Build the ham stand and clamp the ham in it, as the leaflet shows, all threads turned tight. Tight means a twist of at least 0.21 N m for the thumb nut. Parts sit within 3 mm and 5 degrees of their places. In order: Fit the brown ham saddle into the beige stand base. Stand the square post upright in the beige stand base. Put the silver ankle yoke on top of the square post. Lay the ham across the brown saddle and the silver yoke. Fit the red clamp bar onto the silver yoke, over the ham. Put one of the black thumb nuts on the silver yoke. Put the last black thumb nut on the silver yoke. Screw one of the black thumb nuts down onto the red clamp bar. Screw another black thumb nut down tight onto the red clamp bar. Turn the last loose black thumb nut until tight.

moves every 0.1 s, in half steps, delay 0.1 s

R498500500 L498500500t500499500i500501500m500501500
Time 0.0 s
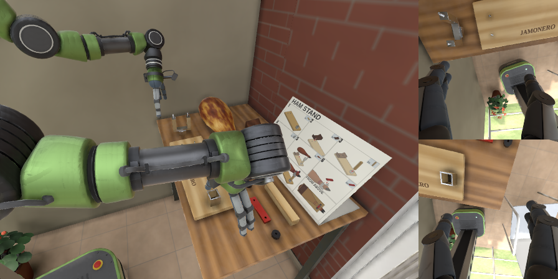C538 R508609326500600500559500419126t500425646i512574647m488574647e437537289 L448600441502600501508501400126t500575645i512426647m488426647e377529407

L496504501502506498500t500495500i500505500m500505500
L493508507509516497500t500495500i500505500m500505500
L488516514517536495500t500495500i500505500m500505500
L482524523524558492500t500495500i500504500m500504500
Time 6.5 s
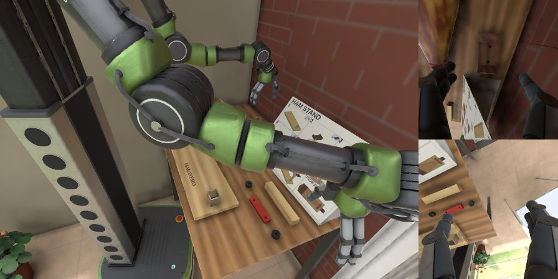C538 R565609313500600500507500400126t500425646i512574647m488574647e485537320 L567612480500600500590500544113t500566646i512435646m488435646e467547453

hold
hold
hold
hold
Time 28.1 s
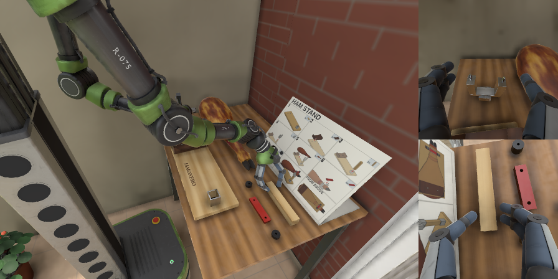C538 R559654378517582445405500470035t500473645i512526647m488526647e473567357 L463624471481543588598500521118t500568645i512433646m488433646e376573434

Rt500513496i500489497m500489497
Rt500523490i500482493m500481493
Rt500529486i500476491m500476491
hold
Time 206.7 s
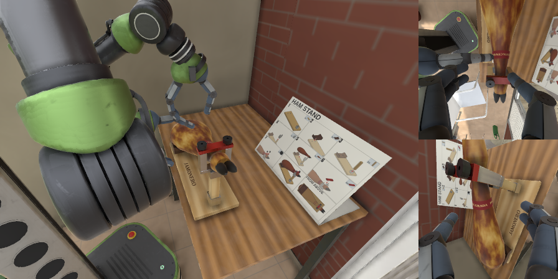C538 R475595370575565512448570451111t500435646i512564647m488564646e472542290 L486570374499600500597501526069t500544645i512458646m488457646e392548389

hold
Li500499501
hold
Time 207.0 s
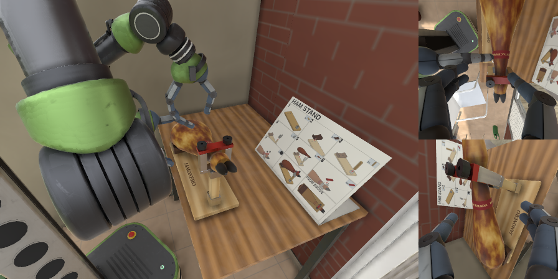C538 R475595370575565512448570451112t500435645i512564647m488564646e472542290 L486570374499600500597501526069t500544645i512457646m488457646e393548389

hold
hold
hold
Rt500499500
hold
hold
hold
Li500498500
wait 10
Li500498499
hold
hold
Li500499500
done
